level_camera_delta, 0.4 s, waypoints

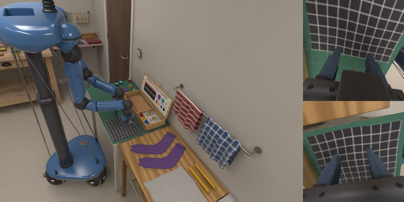R -88 1031 1008, 0 100 1, -87 1 -49, 56. L -165 1030 1145, 0 100 1, -87 0 -50, 56. Base. Camera 1108, 6 60 80, 99 -10 0

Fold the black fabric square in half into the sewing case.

R500501497500500500500 L499501498499500500500 B500500500
